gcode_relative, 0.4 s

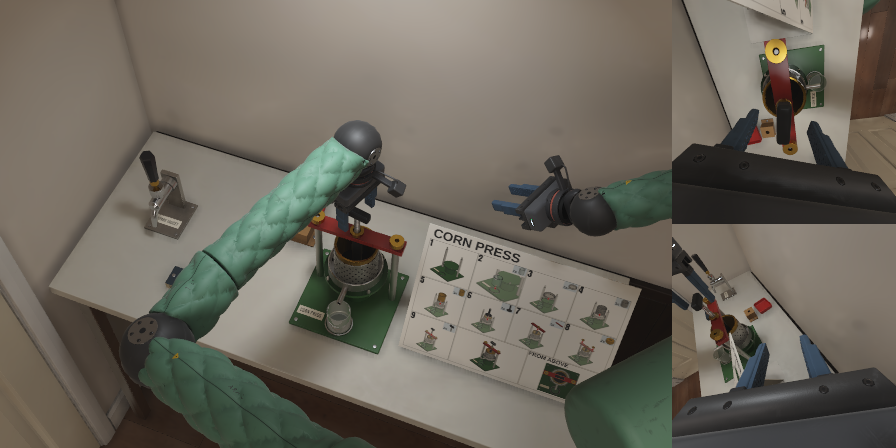R 753 -142 1137, 69 45 -56, 54 -84 -1, 44. L 806 149 1108, 0 -1 -100, -57 82 -1, 69. Base. Camera -145 404 2482, 56 -12 -82, -23 -97 -1

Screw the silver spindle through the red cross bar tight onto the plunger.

T2 G91 G1 X0.2 Y-0.4 Z-0.2 A0.2 B-0.2 C-37.8 S28.5
